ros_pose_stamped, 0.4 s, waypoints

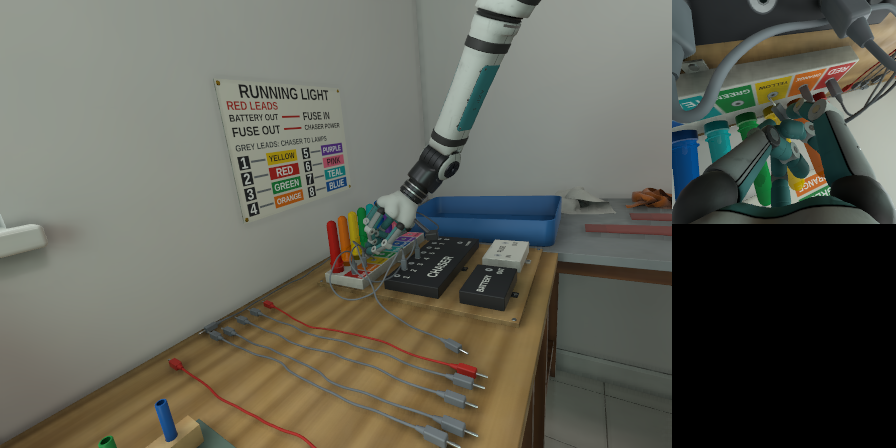R 700 -136 72, 61 33 -72, 56 45 69, 19, tips 0 28 99, 17 -5 146, 11 -9 117, -1 -10 117, -18 -5 147. Base. Camera 308 489 319, 59 -77 -24, -80 -58 -13
pose: {position: {x: 0.6998, y: -0.1364, z: 0.0718}, orientation: {x: 0.422, y: 0.825, z: 0.311, w: 0.212}}
gripper: {position: 0.0190}
thumb: {thumb_x: 0.0000, thumb_y: 0.0285, thumb_z: 0.0989}
index: {index_x: 0.0173, index_y: -0.0054, index_z: 0.1464}
middle: {middle_x: 0.0108, middle_y: -0.0088, middle_z: 0.1174}
ring: {ring_x: -0.0008, ring_y: -0.0100, ring_z: 0.1166}
little: {little_x: -0.0177, little_y: -0.0055, little_z: 0.1467}
base: {forward: 0.0000, left: 0.0000, turn_left: 0.000}

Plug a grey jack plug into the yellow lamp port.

pose: {position: {x: 0.7077, y: -0.1324, z: 0.0655}, orientation: {x: 0.422, y: 0.825, z: 0.311, w: 0.212}}
thumb: {thumb_x: 0.0000, thumb_y: 0.0276, thumb_z: 0.1000}
index: {index_x: 0.0174, index_y: -0.0054, index_z: 0.1464}
middle: {middle_x: 0.0062, middle_y: -0.0091, middle_z: 0.1165}
ring: {ring_x: 0.0088, ring_y: -0.0119, ring_z: 0.1053}
little: {little_x: -0.0178, little_y: -0.0055, little_z: 0.1467}
base: {forward: 0.0000, left: -0.0001, turn_left: 0.000}
